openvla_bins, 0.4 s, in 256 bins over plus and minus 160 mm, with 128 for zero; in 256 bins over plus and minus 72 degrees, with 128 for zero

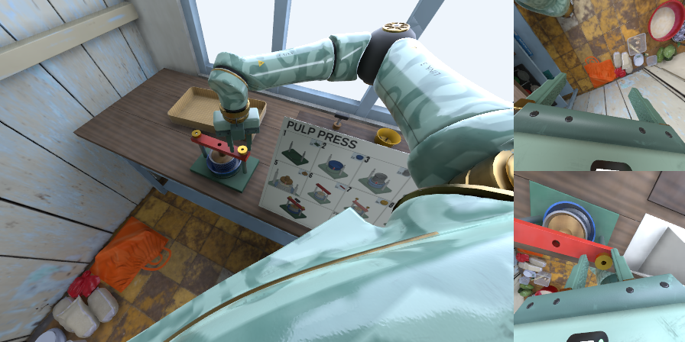R -50 -73 519, 1 54 84, 99 -10 5, 40. L -598 223 126, 0 53 85, -88 40 -25, 110. Base. Head -28 58. Camera 555, 0 -53 -85

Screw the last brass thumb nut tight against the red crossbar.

116 144 117 128 128 128 92 128 128 128 128 128 128 255 128 128 128 128 128
